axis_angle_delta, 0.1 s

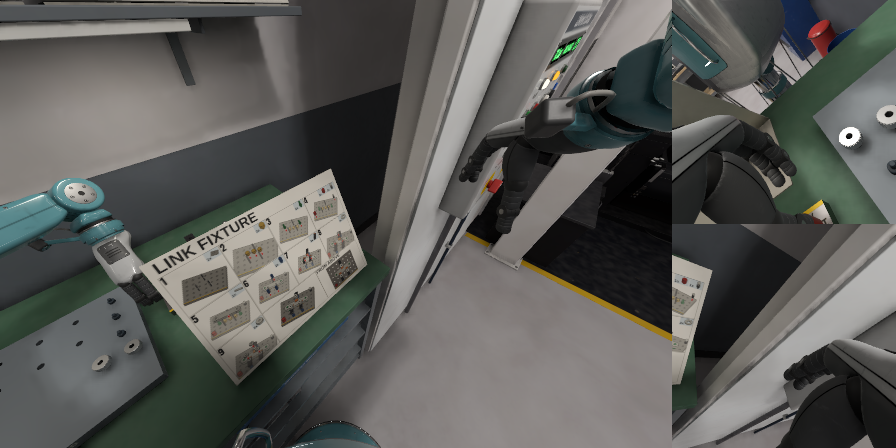R 405 -208 358, 0 0 -100, 100 0 0, 96, tips 15 -12 123, 21 106 124, 4 106 125. L 379 431 101, 1 1 -100, 61 79 1, 38, tips 15 -20 124, 24 -73 125, 6 -73 125. Base. Camera 134 3 557, 72 2 -69, 3 -100 0

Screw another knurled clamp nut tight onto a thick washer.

right position: 0.0 0.0 0.0; rotation: -0.82 -0.42 -0.40 0.1
left position: -5.1 0.6 -2.0; rotation: -0.24 -0.01 0.97 2.1; gripper: 3.8; thumb: 0.0 0.0 0.0; index: 0.1 0.1 0.0; middle: 0.0 0.0 0.0
base: 0.0 0.0 0.0
